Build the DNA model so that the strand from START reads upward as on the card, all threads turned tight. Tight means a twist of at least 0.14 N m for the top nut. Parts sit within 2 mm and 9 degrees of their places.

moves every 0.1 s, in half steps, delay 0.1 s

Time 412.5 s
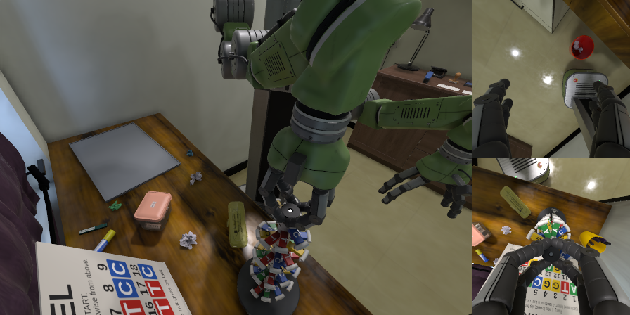C539 R521572301500600500577500436000t519493645i518507645m482508646r482492646e508532373 L618609338500600500404500528126t518574647i518426647m482426647r482574647e594573406

R498500503500516500500t500498501i500501500m500500499
R498500503i500501500m500500499
hold
Ri500502500
R498500503498506499500
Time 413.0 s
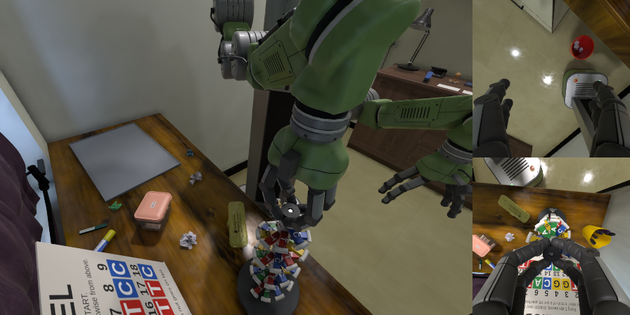C539 R521572301500600500569500428000t519491646i518508646m482509646r482492645e508533373 L617609338500600500404500528126t518574647i518426647m482426647r482574647e594573406

R498500503498536499500i500501500e500496500
R498498503500566500500t500501500i500499500m500498500r500501500
R498498503500582500500t500502499i500497499m500496499r500503499
R498500503500580500500m500495498
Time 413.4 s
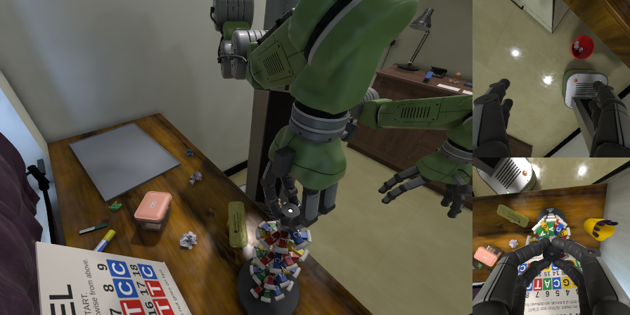C539 R521572301500600500550500413001t519491646i518509646m482509646r482492645e508533373 L618608338500600500404500528126t518574647i518426647m482426647r482574647e594573406

R498498503500550500500i500498500m500496499r500502500
R498498503500518500500t500501500i500500501m500498499r500500501
Ri500502501r500499501
Rr500498500
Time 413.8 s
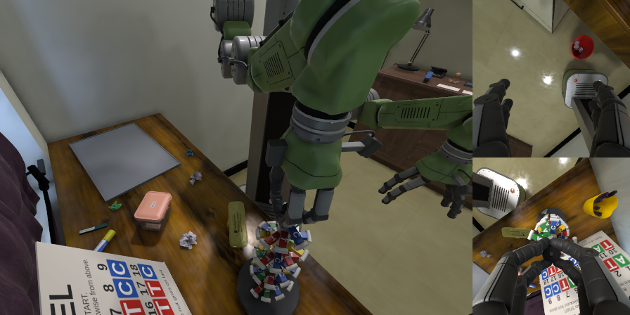C539 R521572301500600500514500401000t519491646i518506645m482509646r482494645e508535373 L618609338500600500404500528126t518574647i518426647m482426647r482574647e594573406

R498498503500506500500i500503501m500499500
R498498503498540499500
R498498503498568499500r500498501
R498498503500554500500r500497501
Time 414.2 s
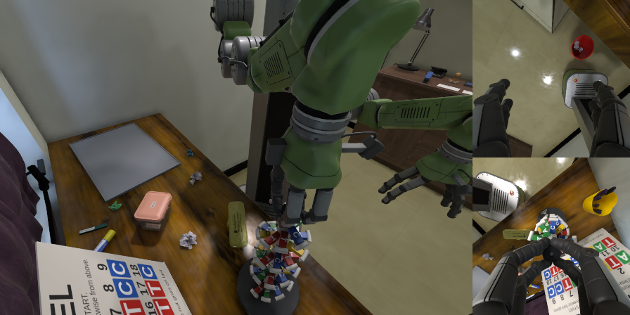C539 R521572301500600500503500400000t519492646i518506645m482510647r482494645e508536372 L617609338500600500404500528126t518574647i518426647m482426647r482574647e594573406

Ri500504501r500496502
hold
hold
Rt500501500i500502501m500499500r500498501
Rt499500500i500500501m500499500r500500499
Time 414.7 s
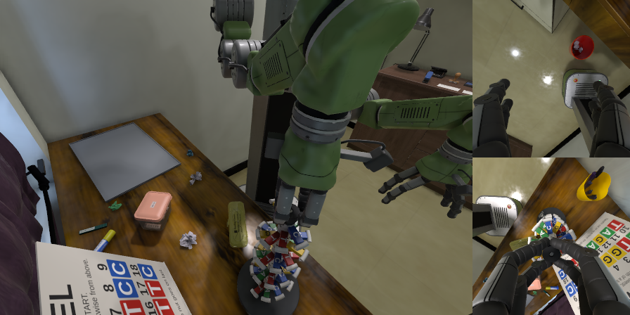C539 R521572301500600500480500402000t519491647i518505645m482511647r482495645e508537372 L617609338500600500404500528126t518574647i518426647m482426647r482574647e594573406

Rt500499500i500501500m500501500r500499500
Rt500498500i500502500m500502500r500497500
Rt500497500i500504500m500503500r500496500
R498496503500500500500t500497500i500505501m500504500r500495501
R498492503t500492500i500514502m500508500r500487502
R498482503t500487500i500524502m500512500r500477502
R498464503t500484500i500533501m500516500r500468502
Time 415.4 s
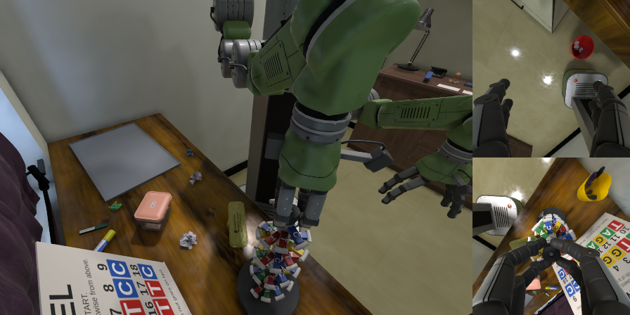C539 R521572301500600501480500402004t519486647i518506644m482515647r482493644e508537372 L617609338500600500404500528126t518574647i518426647m482426647r482574647e594573406

R495454504m500511500r500479501
R482460503500494500500i500507500r500493500
R463468499500488500500i500497501r500502500
R448480494500482500500r500504500
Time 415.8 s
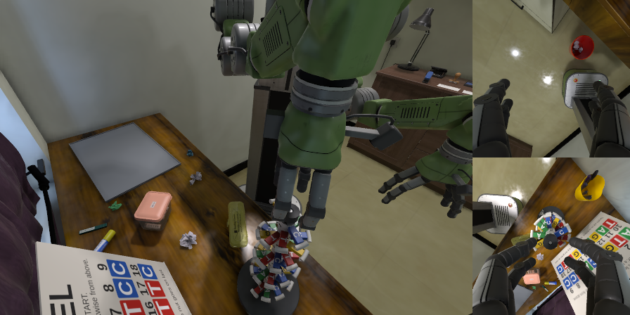C539 R519564300500600500481500402050t519470647i518536646m482529647r482465647e508529372 L618608338500600500404500528126t518574647i518426647m482426647r482574647e594573406

R435488491500476500500
R424496491500472500500
R419502491500472500500i500499500
R417506490498472499500
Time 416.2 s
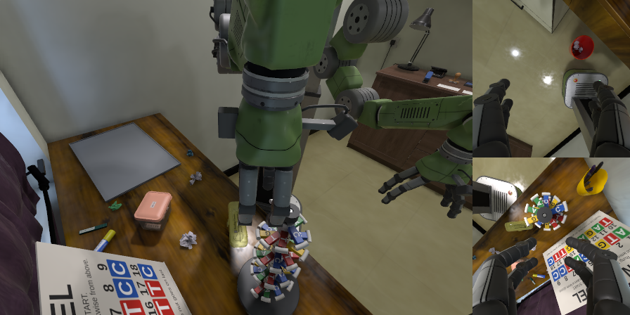C539 R504561298500600500501500400045t519470647i518531647m482530647r482469647e501525370 L617609338500600500404500528126t518574647i518426647m482426647r482574647e594573406

R419510491498470499500
R424510491500472500500
R430510493500474500500
R442512496499480502500
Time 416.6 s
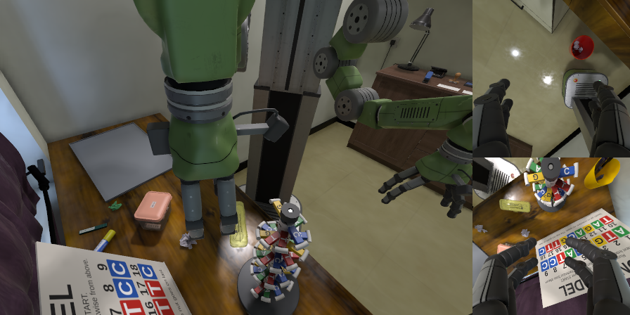C539 R488564295500600501521501402045t519470647i518531647m482530647r482469647e492525369 L617608338500600500404500528126t518574647i518426647m482426647r482574647e594573406

R455510497499484502500
R475504499
hold
hold
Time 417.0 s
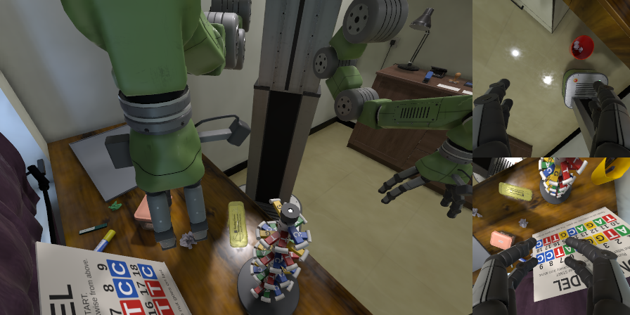C539 R480566294500600500531500405045t519470647i518531647m482530647r482469647e488525367 L617608338500600500404500528126t518574647i518426647m482426647r482574647e594573406

hold
hold
Re500480507
Re500480507
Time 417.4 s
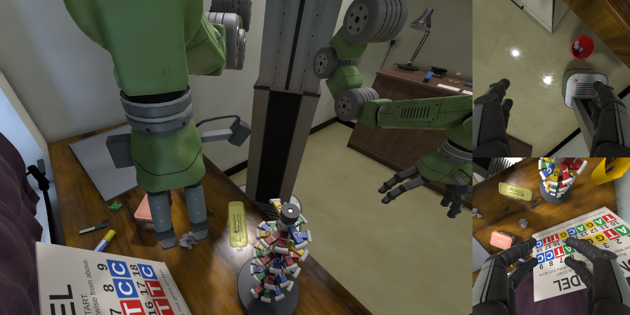C539 R480566294500600500530500405045t519470647i518531647m482530647r482469647e488525367 L617608338500600500404500528126t518574647i518426647m482426647r482574647e594573406

hold
hold
hold
hold
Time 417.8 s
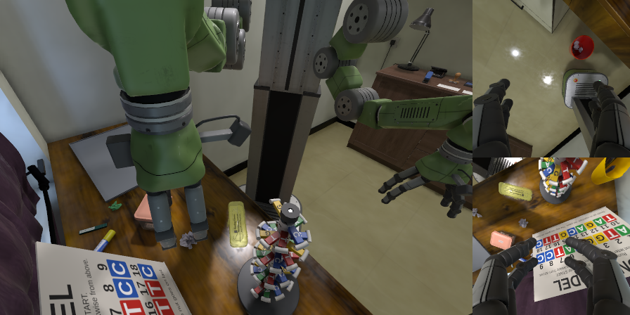C539 R480566294500600500530500405045t519470647i518531647m482530647r482469647e488523368 L617608338500600500404500528126t518574647i518426647m482426647r482574647e594573406

hold
hold
hold
hold
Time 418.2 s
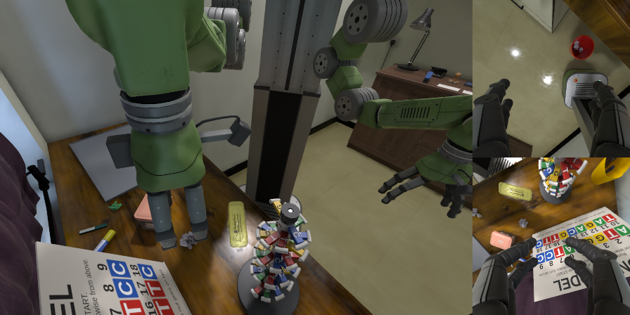C539 R480566294500600500530500405045t519470647i518531647m482530647r482469647e488523368 L617608338500600500404500528126t518574647i518426647m482426647r482574647e594573406

hold
hold
hold
hold
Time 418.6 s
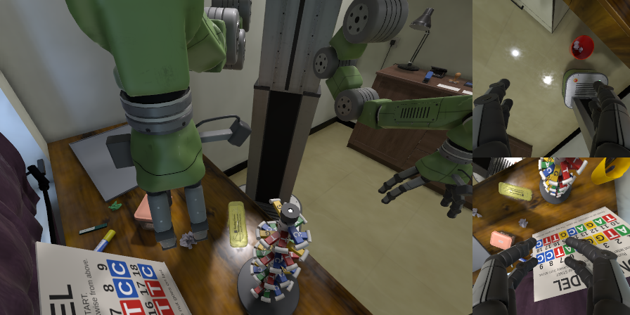C539 R480566294500600500530500405045t519470647i518531647m482530647r482469647e488523368 L617608338500600500404500528126t518574647i518426647m482426647r482574647e594573406

done
